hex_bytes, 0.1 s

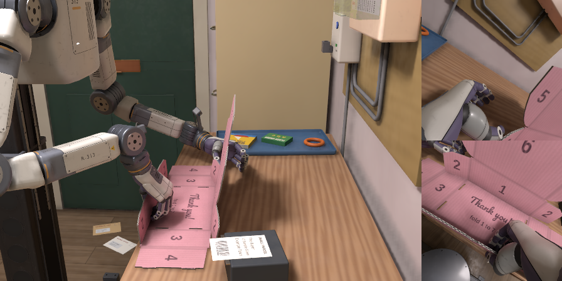R -166 541 1002, -32 92 23, 94 33 -1, 0, tips 16 41 121, 19 55 123, 4 58 123, -12 57 120, -28 58 110. L 52 507 1222, 12 26 -96, -99 0 -13, 54, tips 15 -13 124, 21 -81 125, 4 -81 126, -12 -82 121, -27 -84 109. Base. Camera 1331, -1 34 94, 100 2 0

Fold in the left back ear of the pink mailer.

800800800800800800FF98008008008008008008008008008008008008008008008248878557B17F08116E8800800800800800800800800800800800800800800800800800800
